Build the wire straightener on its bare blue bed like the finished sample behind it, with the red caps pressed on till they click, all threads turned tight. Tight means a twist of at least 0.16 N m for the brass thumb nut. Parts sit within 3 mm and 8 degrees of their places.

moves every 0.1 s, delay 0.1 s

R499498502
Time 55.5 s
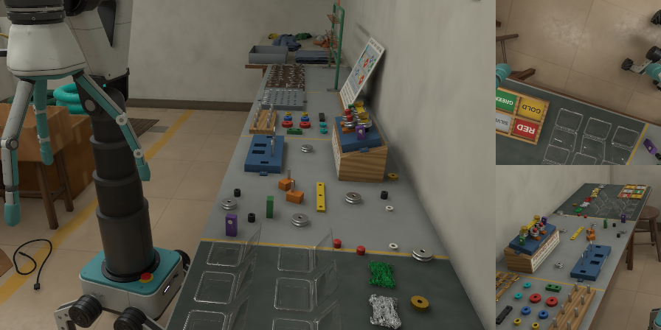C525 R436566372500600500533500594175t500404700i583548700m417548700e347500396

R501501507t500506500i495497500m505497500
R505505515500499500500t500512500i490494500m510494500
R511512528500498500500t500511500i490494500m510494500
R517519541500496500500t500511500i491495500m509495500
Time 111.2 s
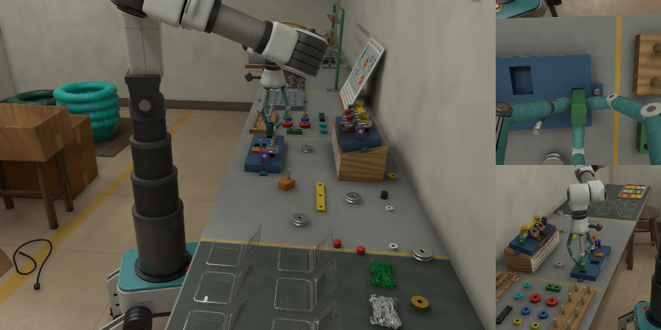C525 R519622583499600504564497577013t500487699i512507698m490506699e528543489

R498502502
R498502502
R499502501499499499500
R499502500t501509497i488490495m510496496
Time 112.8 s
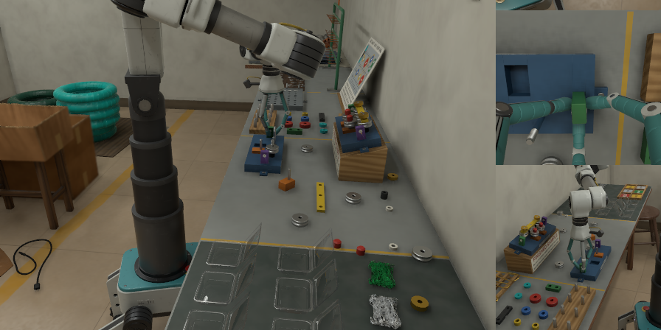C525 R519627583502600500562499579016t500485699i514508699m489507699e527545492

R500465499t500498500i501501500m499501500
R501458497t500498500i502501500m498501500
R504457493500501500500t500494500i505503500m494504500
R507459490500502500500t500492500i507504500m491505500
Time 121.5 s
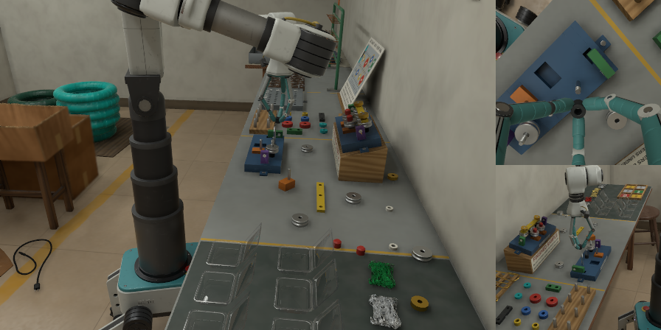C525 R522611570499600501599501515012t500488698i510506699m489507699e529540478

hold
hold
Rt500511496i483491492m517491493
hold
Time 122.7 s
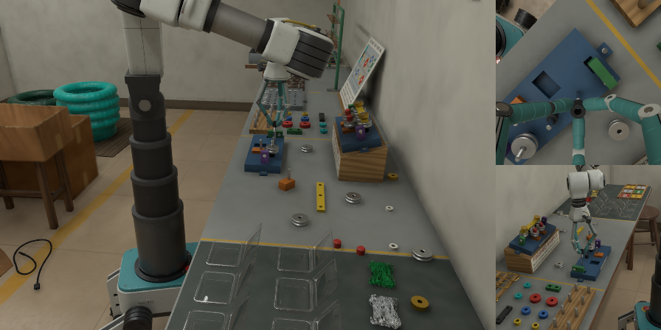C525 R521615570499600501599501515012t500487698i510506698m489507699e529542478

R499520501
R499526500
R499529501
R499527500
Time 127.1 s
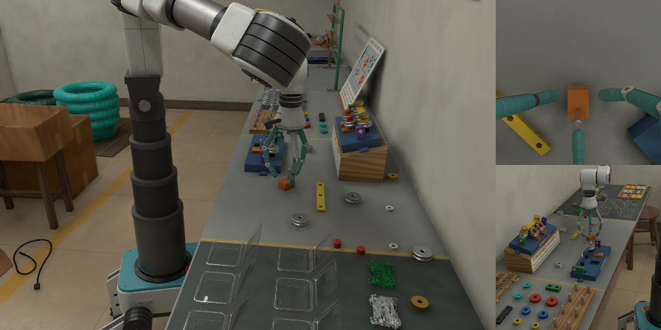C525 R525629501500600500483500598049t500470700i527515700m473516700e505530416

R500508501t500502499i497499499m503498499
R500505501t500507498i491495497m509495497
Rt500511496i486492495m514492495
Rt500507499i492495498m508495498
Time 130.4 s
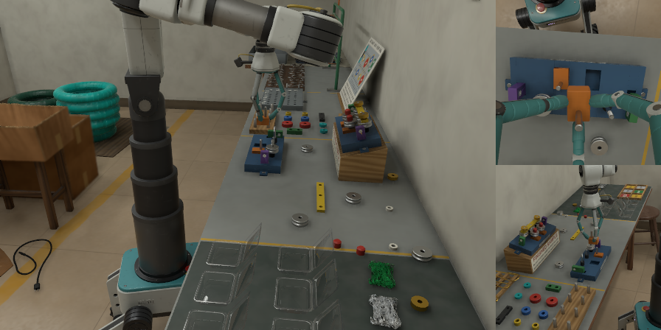C525 R511606560500600499558501582027t500480698i518511699m483510698e531534472

R496534513500503500500
R497539508
R498537504
R498530502
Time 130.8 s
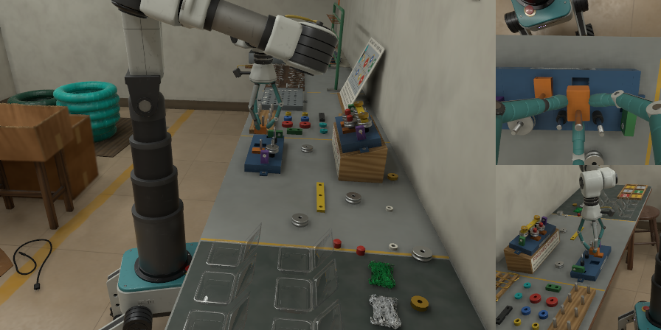C525 R510618564499600499561501579027t500480698i518510699m483510698e529541476

R499517501
hold
hold
hold
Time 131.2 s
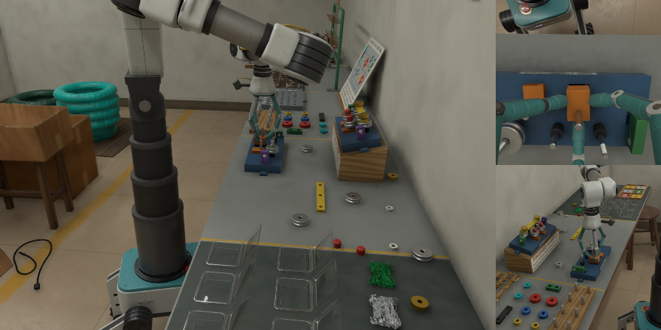C525 R510624565499600499561501580027t500480698i518510699m483510698e528544476

R499499500501501500500
R500501500501503500500
R500502500
R500504500
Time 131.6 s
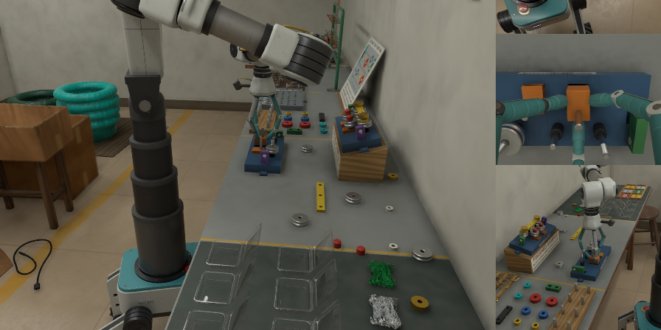C525 R510625564499600500562500578027t500480698i518510699m483510698e528545475

R499505501
R499507501
R499509501
R499510500
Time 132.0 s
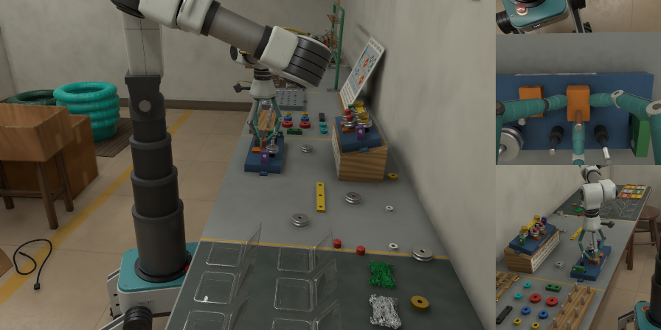C525 R510628564499600500563500578027t500479698i518510699m484510698e527546475

R499507500
hold
R499500501
hold
Rt501514496i482488493m513491495
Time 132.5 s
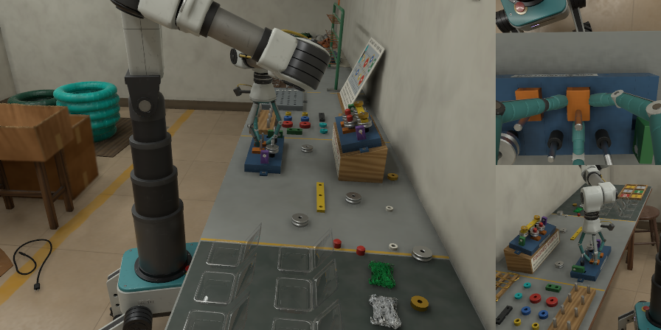C525 R510629564499600500563500578027t500479698i518510698m484510698e527547475

hold
Rt500507498i491494497m507496498
Rt500499500i500499500m501500500
R499494501i501500500m499501500
R499484500t500499500i501500500m499501500
R501473498t500498500i501501500m498501500e506484495
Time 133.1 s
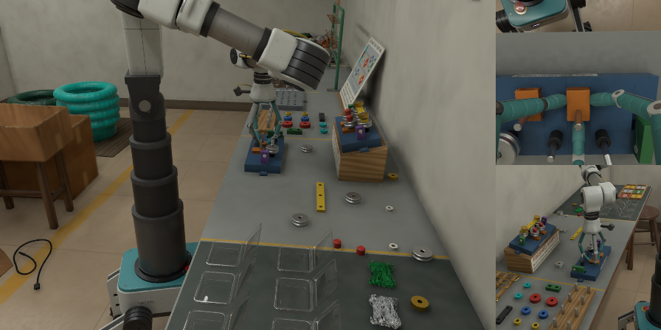C525 R510629564499600500563500578031t500478699i520511699m482511699e527546475

R505466494t500497500i502501500m497502500e508478490
R510465488t500496500i504503500m495503500
R515468482t500496501m495502501
R521473474i503502501m496502501
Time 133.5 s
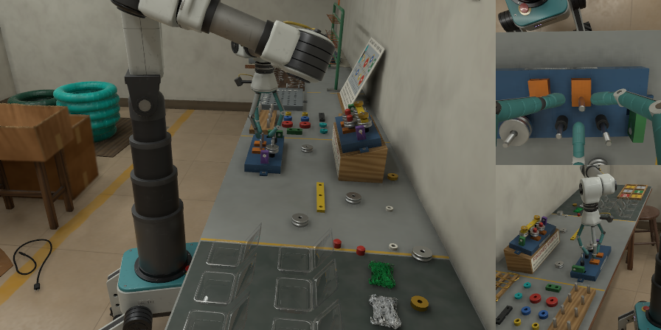C525 R512618562500600501563500578039t500474699i523513699m478513699e529539471

R528477468
R528483466499500499500
R525488471
R517493480
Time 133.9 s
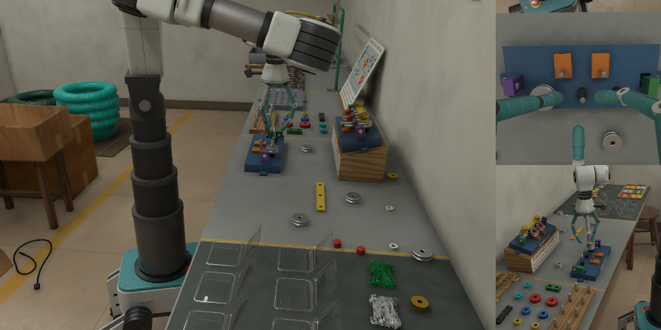C525 R521611551500600500563500578044t500472699i525514700m475514699e529534459

R508497490
hold
hold
R499499501
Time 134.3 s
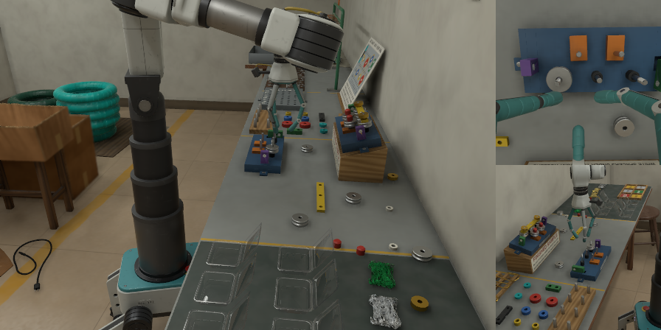C525 R524610547500600500563500578044t500472699i525514700m475514699e528533456

hold
Rt500499500i500501500
Rt500490502i508505502m491505502
Rt500468505i527516505m472516505
Rt500452502i545526502m455526502
Rt500453498i545526497m455526497
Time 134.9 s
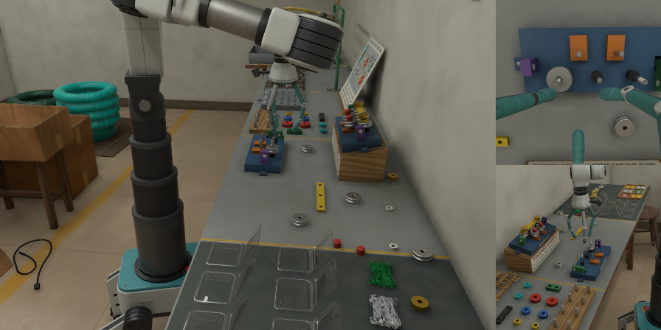C525 R524610547500600500563500578093t500446704i545526705m454526704e528533456

Rt500467495i529517494m471517495
Rt500484497m488507497
Ri504502499
hold
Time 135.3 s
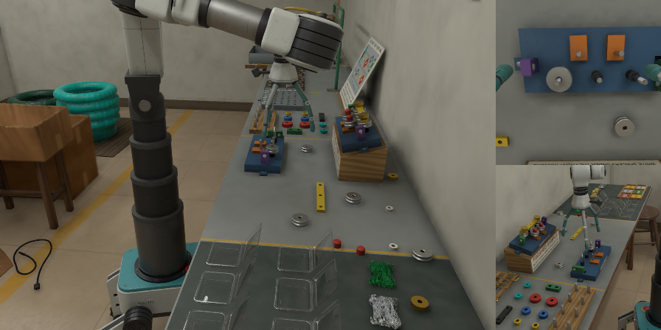C525 R524610547500600500563500578175t500403700i584548699m417548700e528533456

R500498500t500503500i497498500m502499500
R503495496500501500500t500509500i491495500m507496500
R509491489t500512500i490494500m509495500
R519489477500503500500t500511500i490494500m509495500
R530490464500505500500t500511500i490494500m509495500
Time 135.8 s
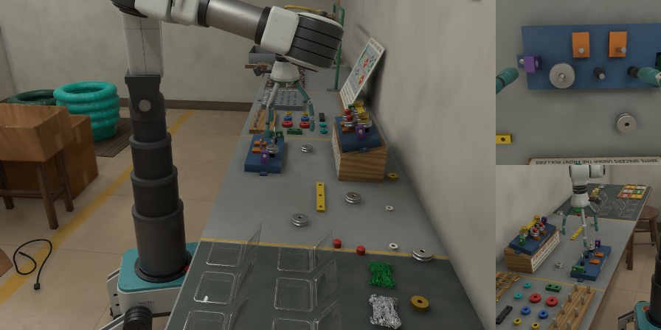C525 R527608544500600500564500577154t500417700i572541700m427542700e527531452

R538493454500508500500t500511500i490495500m509495500e486485455
R542495449500509500500t500511500i490495500m508495500
R545495447500511500500t500511500i490494500m509495500
R545496447500512500500t500511500i490494500m509495500
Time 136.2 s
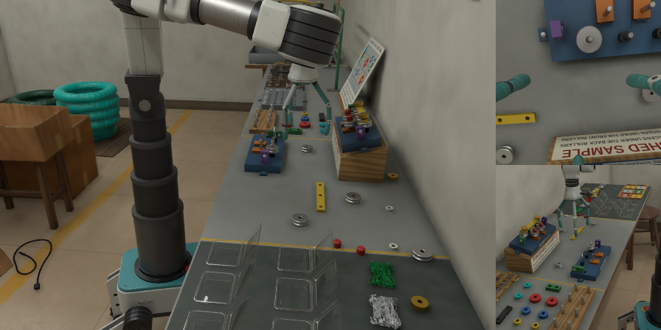C525 R541606527500600500571500570124t500432700i558534700m439535700e522526438

R545496447500513500500t500511500i490494500m509495500
R545496447499513499500t500511500i490494500m509495500
R545496447499514499500t500511500i490494500m509495500
R545496446499514499500t500511500i490494500m509494500e485490476
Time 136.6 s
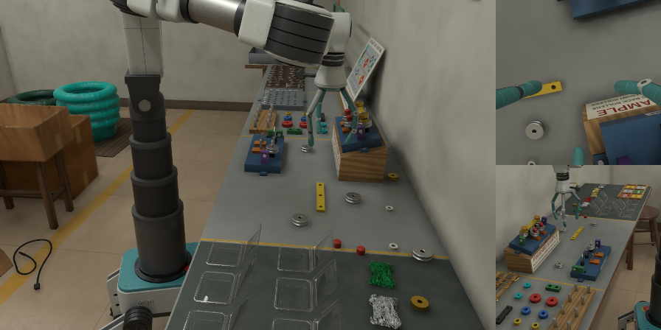C525 R556605509500600500581500559095t500447700i545526700m451529700e516524427

R546496446500514500500t500512496i490494494m509494500e487491480
R545496447500513500500t500512485i490494483m510494498e489491483
R542497451500512500500t500512474i490494472m510494487
R538498455499510499500t500511474i491495476m511494477
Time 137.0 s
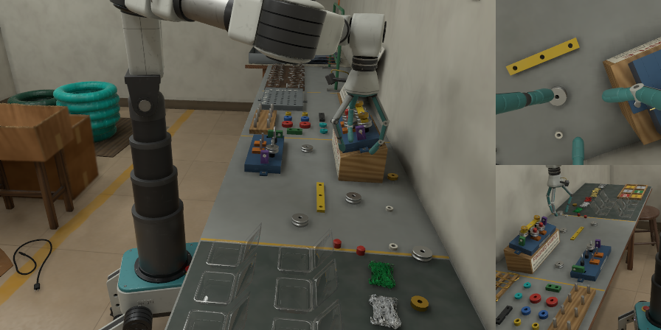C525 R571605490499600501589500545059t500465683i529517681m465520695e512521421

R532502462499509499500t500511485i491495487m510495472
R526507468499507499500t500509495i493496496m509495482
R521515474500506500500t500503499i497498499m508495492
R519521477500505499500t500502499i498499499m500500498
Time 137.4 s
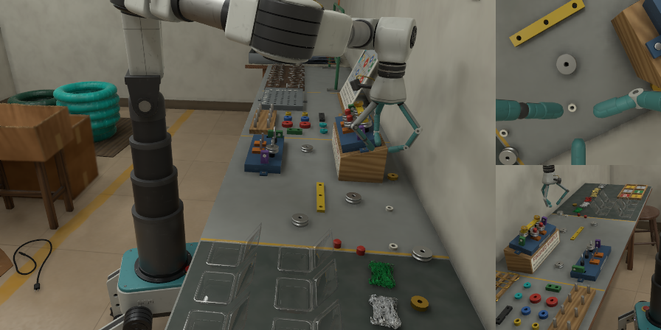C525 R581607478500600500593500537034t500477667i520511667m478512668e510521419

R516528481500505499500t500505498i494497498m502499498
R513534485499504499500t500501500i499500500m502499500
R510540489t500502499i497498498m507496498e503514508
R506546491t500499501i502501501m502499501e504516510
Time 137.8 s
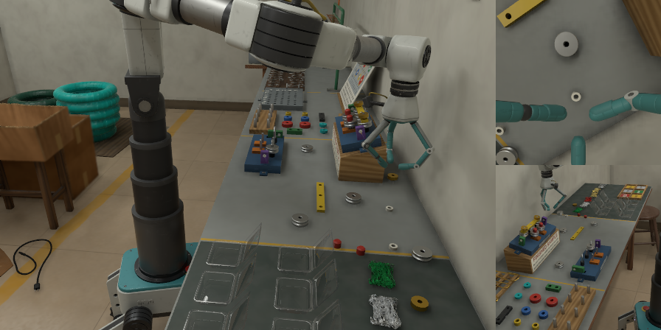C525 R586618472500600500595500532028t500479666i517510666m482510666e511526421

R504551494500501499500t500499501
R502554497
R500547499
R499536501
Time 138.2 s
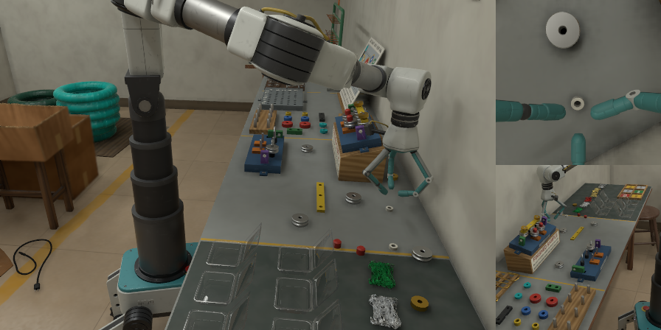C525 R587636470500600500595500532029t500479667i518511667m482510667e512532425

R499519501
R499508501
hold
hold
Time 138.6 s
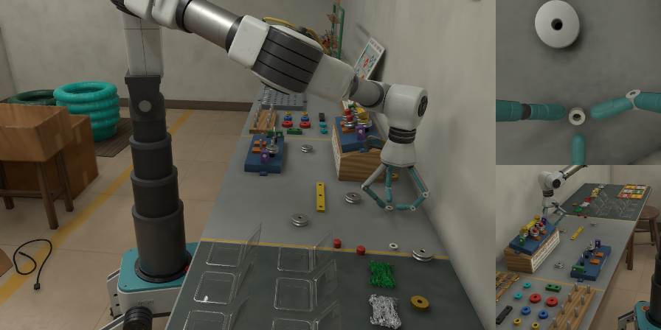C525 R587641470500600500595500532029t500479667i518511667m482510667e512535427

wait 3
R498498500
hold
hold
R499498501
hold
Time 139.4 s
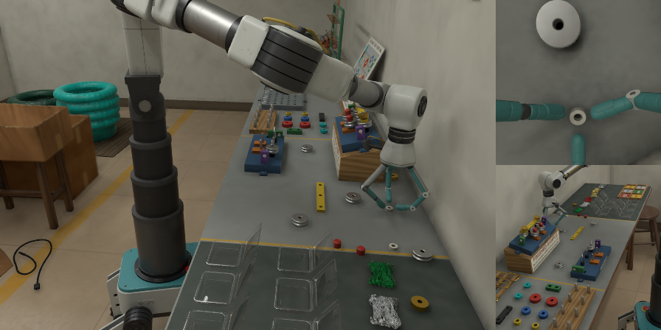C525 R587641470500600500595500532029t500479667i518511667m482510667e512535426

hold
R499504501
R499509500
R498510500
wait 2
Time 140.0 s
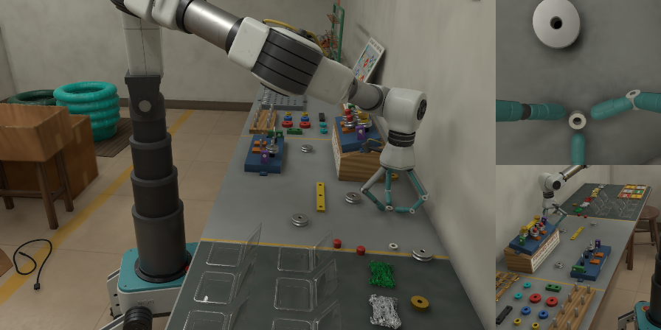C525 R587644470500600500595500532029t500479667i518511667m482510667e512536427

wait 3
R499500501t500500501
hold
hold
Rt500502500i498499500m502499500
